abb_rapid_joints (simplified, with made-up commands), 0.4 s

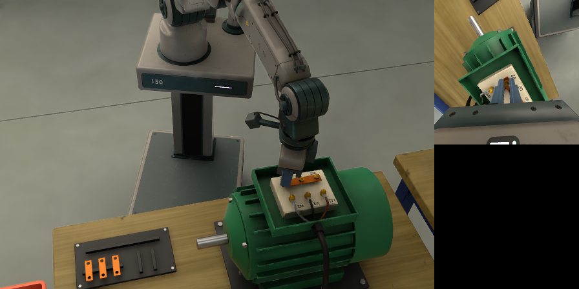R joints -28 47 0 56 -1 78 -56, 639 300 291, 0 -2 -100, -99 11 0, 10. Torso joints 552. Camera 1323 197 1128, -67 -4 -74, -9 100 3
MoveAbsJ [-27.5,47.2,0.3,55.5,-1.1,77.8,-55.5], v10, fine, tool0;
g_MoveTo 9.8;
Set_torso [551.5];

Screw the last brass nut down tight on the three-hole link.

MoveAbsJ [-32.4,47.6,-10.0,55.3,6.3,78.0,-7.4], v150, fine, tool0;
g_MoveTo 0.0;
